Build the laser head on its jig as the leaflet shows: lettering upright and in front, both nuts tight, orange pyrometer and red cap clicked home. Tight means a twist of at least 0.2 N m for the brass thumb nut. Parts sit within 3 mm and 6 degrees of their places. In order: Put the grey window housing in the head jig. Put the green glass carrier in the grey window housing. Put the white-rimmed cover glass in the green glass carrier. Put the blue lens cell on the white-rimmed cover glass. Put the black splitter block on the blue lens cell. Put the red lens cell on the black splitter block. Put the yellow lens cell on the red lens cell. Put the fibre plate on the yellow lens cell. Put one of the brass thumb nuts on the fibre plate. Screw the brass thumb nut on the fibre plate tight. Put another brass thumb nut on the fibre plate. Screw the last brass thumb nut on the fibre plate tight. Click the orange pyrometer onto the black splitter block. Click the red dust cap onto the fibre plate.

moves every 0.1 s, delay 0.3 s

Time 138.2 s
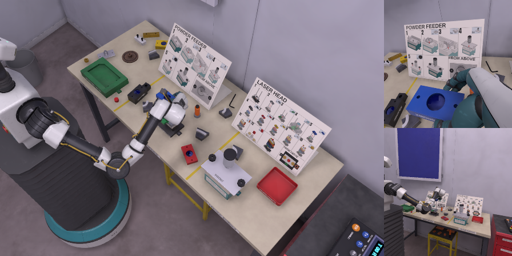C556 R478816499448571548571504571050t515515624i524579625m506579625r490543556l478542551e426813413

R498503500500500498500
R497503500500500496500
R496502500500500495500
hold
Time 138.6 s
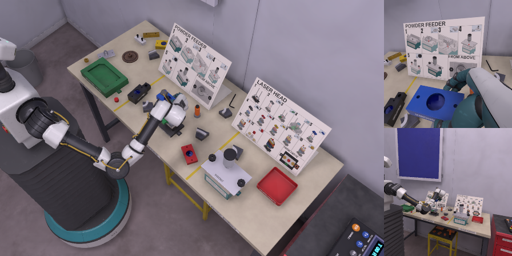C556 R478818499448571548570504571050t515514624i524579625m506579625r490543556l478542551e426814413

hold
hold
hold
R498508500
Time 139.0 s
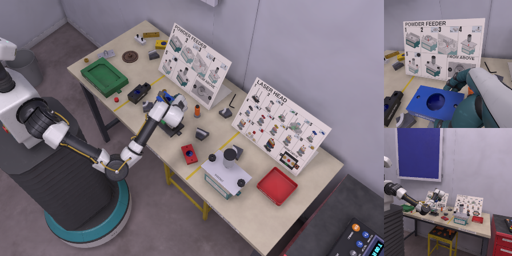C556 R477820499451573548571501571050t515514624i524579625m506579625r490543556l478542551e425815412

R499521500
R499531500
R499534500
R498536499
R498535500
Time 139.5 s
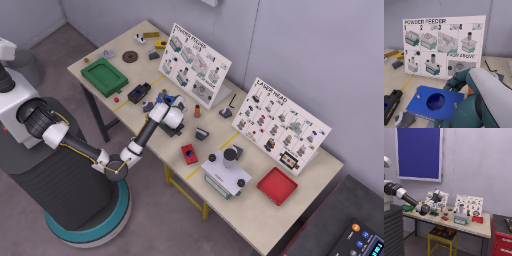C556 R477824499451573548571501571050t515514624i524579625m506579625r490543556l478542551e424816412

R498530500
R498525500
R498519500
R498513500
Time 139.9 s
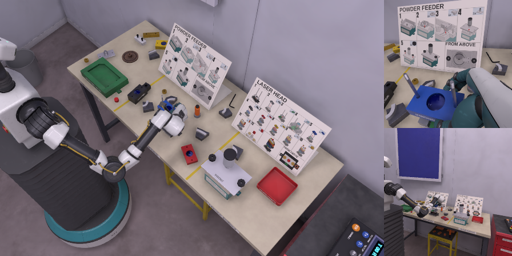C556 R477841499451573548570501571050t515514624i524579625m506579625r490543556l478542551e419823414

R499505499
R499500500
hold
hold
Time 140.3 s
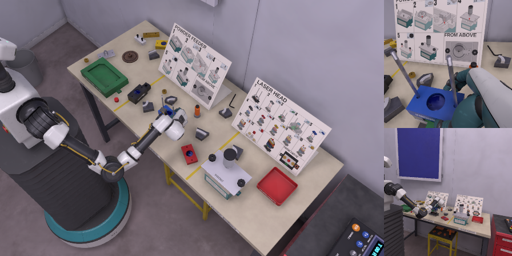C556 R477848499451573548571501571050t515515624i524579625m506579625r490543556l478542551e417825415

R498499500t501518497i499491499m500491498
Rt500499500i500499500m500499500
Rt500498500i500502500m500502500
Rt500496500i500504500m500504500
Rt500490500i500510500m500510500r500499502l500499501
Ri500511500m500511500r500497503l501497503
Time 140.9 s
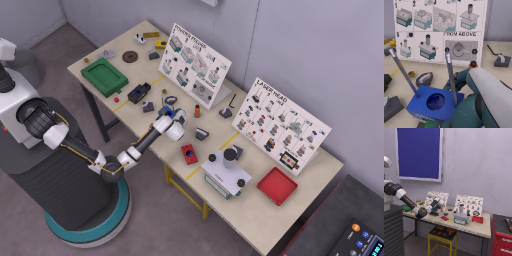C556 R477849499451573548571501571052t515513624i524580626m506580625r490543556l478542551e417825415

Rt500494500i500505500m500505500r500499505l501498506
Rt500499500i500499500r500499503l501499504
Rt500502500m500497500r500500502l500500503
Rr500501503l500500502
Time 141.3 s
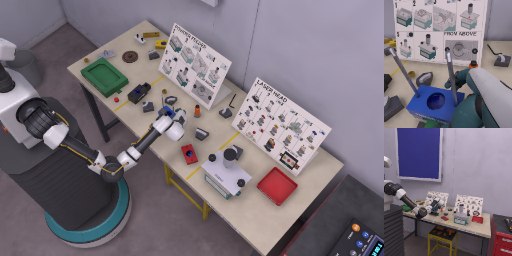C556 R477849499451573548571501571072t515504625i524591626m506591625r490541558l478540553e417825415

Rr500501504
Rl500500502
R501494498r500500502
R506486493r500499501l500500501
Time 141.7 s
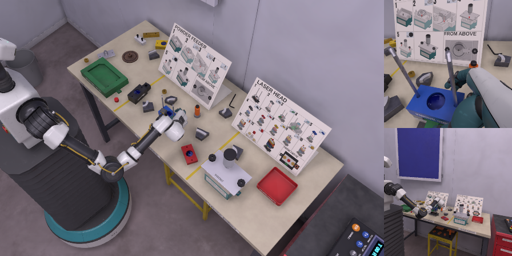C556 R477849499451573548571501571068t515505625i524588626m506588625r490542563l478540557e417825415

R510475489l501500501
R512464486r500499501
R509455489
R504449494l500499501
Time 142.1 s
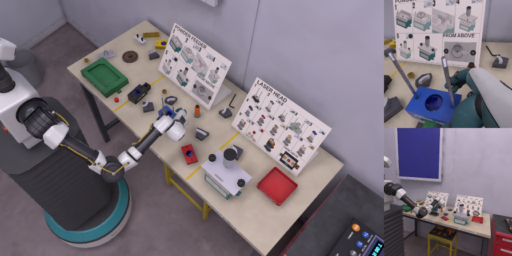C556 R480845497451573548571501571068t515505625i524588626m506588625r490541565l478540559e419822413

R500446498
R498445499500499500500
R494447495500497500500
R490450488500495500500
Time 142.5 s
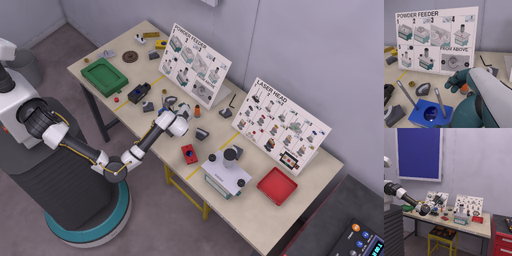C556 R483826494451573548571501571068t515505625i524588626m506588625r490541566l478539560e425813409

R487454482499493499500
R485459480499492499500
R484468480500492499500
R483480480500492499500
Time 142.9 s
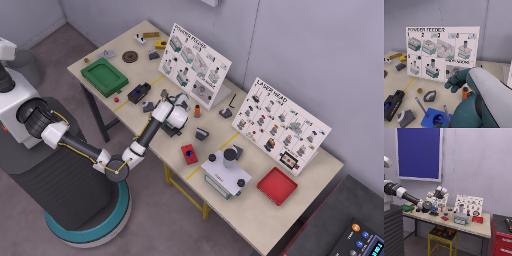C556 R480806489449574544566501575068t515505625i524588626m506588625r490540566l478539560e429803404

R486490483500493500500
R492495491
hold
hold
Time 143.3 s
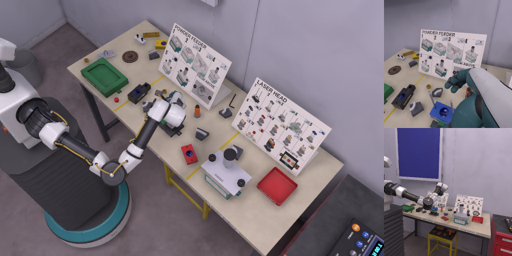C556 R474797481446575538558500581068t515505625i524588626m506588625r490540566l478539560e429792394

hold
hold
hold
R499499501
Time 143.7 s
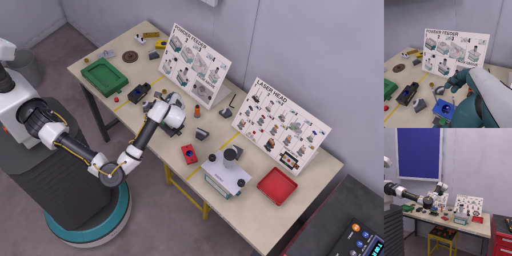C556 R473797481445574538557500582068t515505625i524588626m506588625r490540566l478539560e429792394

R500499501
hold
hold
hold
B500499503
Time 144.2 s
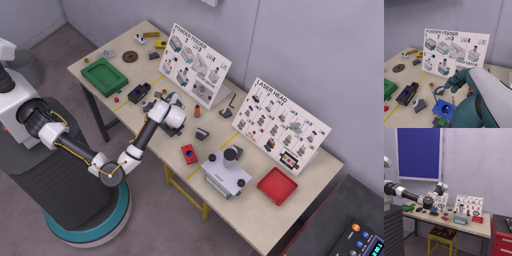C556 R474797481445574538557500582068t515505625i524588626m506588625r490540566l478539560e429792394

B499495512
B497489524
R500499499 B496483536
B496478548
B496474557
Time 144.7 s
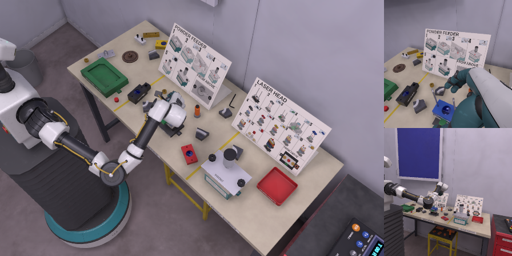C556 R474797483444574537556500583068t515505625i524588626m506588625r490540566l478539560e431792395

B495470565
B494468570
B494467574
B495466575
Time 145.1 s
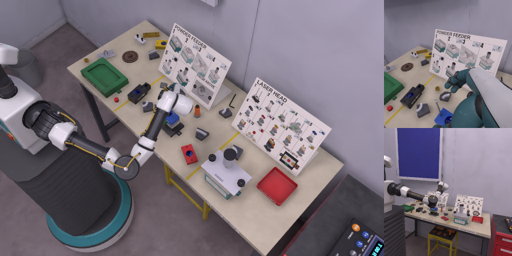C556 R475797497439574528542500591068t515505625i524588626m506588625r490540566l478539560e449792406

B495466574
B494467572
B495470566
R498498500500500499500 B496474557
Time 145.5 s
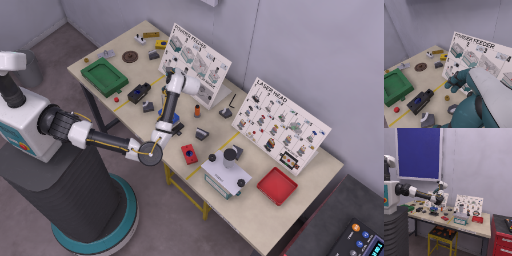C556 R473797518434574513520500598068t515505625i524588626m506588625r490540566l478539560e468792424

B496478548
B496483538
B497489526
B499494513
